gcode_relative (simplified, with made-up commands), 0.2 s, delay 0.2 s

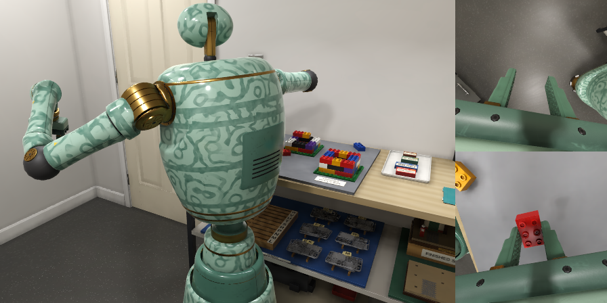R 320 -380 90, 1 1 -100, 44 -90 -1, 30. L 519 356 166, 26 0 -97, -65 -74 -17, 45. Base. Camera -722 719 571, 67 -66 -35, -70 -71 -1

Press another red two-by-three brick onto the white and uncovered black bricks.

T1 G91 G1 X-35.3 Y-38.3 Z3.8 A-0.2 B0.1 C-1.9 S0.2
M100 (base) 0.1 0.1 0.0
